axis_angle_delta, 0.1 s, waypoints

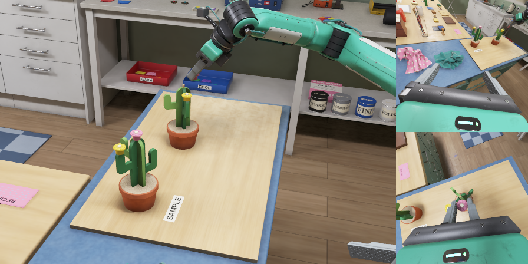R 697 -393 245, 56 -15 -81, -27 -96 -1, 26. L 414 355 302, 71 -54 -45, -60 -80 1, 110. Base. Camera 546 796 750, 10 -86 -50, -99 -13 3

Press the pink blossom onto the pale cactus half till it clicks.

right position: 0.0 0.0 -0.3; rotation: 0.22 0.84 -0.49 0.2; gripper: 0.0
left position: 0.0 0.1 -0.1
base: 0.0 0.0 0.0
